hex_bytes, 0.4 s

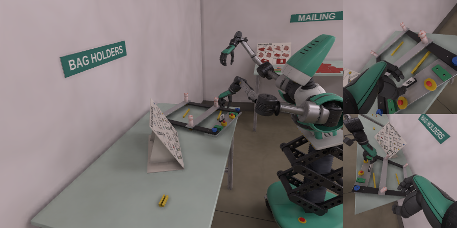R 406 398 1853, 0 100 -1, -87 -1 -49, 45, tips 15 17 124, 21 76 125, 4 76 125, -13 77 122, -28 79 109. L 323 625 1544, -1 100 1, 78 1 -62, 19, tips 16 -30 125, 24 -63 125, 7 -64 125, -10 -41 64, -22 -40 57. Base. Camera 753, -3 39 92, 100 8 0

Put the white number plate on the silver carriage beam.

800800800800800800894800800800800800800800800800800800800800800800851996695800800800CBF80080080080080080080080080080080280C80780C817800800800
